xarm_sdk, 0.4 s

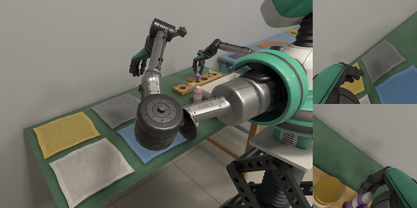R 690 -283 96, 1 0 -100, 100 -6 1, 17, tips 15 30 125, 24 62 126, 6 62 125, -10 43 56, -22 42 51. L 427 289 331, 0 0 -100, -100 0 0, 96, tips 15 12 123, 21 -106 124, 4 -106 125, -13 -107 122, -28 -104 102. Base. Camera -214 737 694, 68 -51 -53, -62 -79 -4
right.set_servo_cartesian([690.3, -283.4, 95.9, 179.6, 0.0, 86.8])
right.set_gripper_position(153)
right.move_thumb(15.0, 29.8, 124.6)
right.move_index(24.4, 62.3, 126.0)
right.move_middle(6.1, 61.7, 125.0)
right.move_ring(-9.8, 43.2, 55.6)
right.move_little(-22.0, 42.0, 50.8)
left.set_servo_cartesian([427.4, 289.0, 330.7, -180.0, 0.3, -90.0])
left.set_gripper_position(850)
left.move_thumb(15.1, 12.0, 123.1)
left.move_index(21.1, -105.7, 124.2)
left.move_middle(4.0, -106.2, 125.3)
left.move_ring(-12.5, -106.9, 121.5)
left.move_little(-28.1, -104.4, 102.2)
base.move(0.0, 0.0, 0.0)

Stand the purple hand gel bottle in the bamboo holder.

right.set_servo_cartesian([690.0, -283.0, 87.3, 179.5, 0.0, 86.7])
right.set_gripper_position(22)
right.move_thumb(17.7, 45.0, 120.5)
right.move_index(22.4, 51.5, 122.7)
right.move_middle(5.8, 57.3, 123.2)
right.move_ring(-9.9, 42.6, 55.7)
right.move_little(-21.7, 42.0, 51.0)
left.set_servo_cartesian([427.2, 288.9, 330.8, -180.0, 0.3, -90.0])
base.move(0.0, -0.2, 0.0)
